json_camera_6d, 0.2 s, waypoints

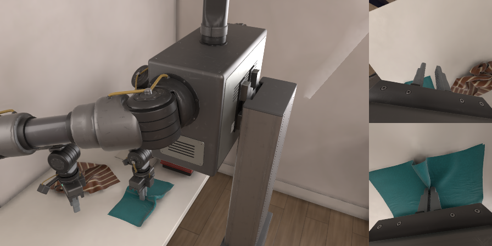R -165 292 1316, -3 84 54, 44 -48 76, 4. L -367 275 1105, -3 84 54, -56 -46 69, 25. Base. Camera 977, 2 -84 -54
{"right": {"position": [-0.165, 0.292, 1.316], "rotation": [-0.896, -0.261, 0.359, 0.443, -0.479, 0.758], "gripper": 0.004}, "left": {"position": [-0.367, 0.275, 1.105], "rotation": [-0.826, 0.286, -0.485, -0.562, -0.463, 0.685], "gripper": 0.025}, "base": [0.000, 0.000, 0.000]}

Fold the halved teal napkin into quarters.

{"right": {"position": [-0.165, 0.293, 1.318], "rotation": [-0.895, -0.261, 0.360, 0.444, -0.478, 0.758], "gripper": 0.006}, "left": {"position": [-0.367, 0.275, 1.105], "rotation": [-0.826, 0.286, -0.485, -0.562, -0.462, 0.685], "gripper": 0.025}, "base": [0.000, 0.000, 0.000]}
